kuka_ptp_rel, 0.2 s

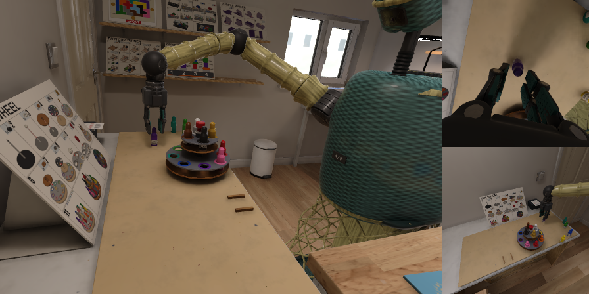R joints 131 47 45 96 -64 -76 -61, 776 -348 973, 0 0 -100, -100 -9 0, 35. Torso joints 535. Camera 882 577 1282, -36 -86 -38, -93 35 9

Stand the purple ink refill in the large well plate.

PTP_REL {A1 -0.24, A2 -0.01, A3 -0.39, A4 0.20, A5 -0.12, A6 0.59, A7 0.55}
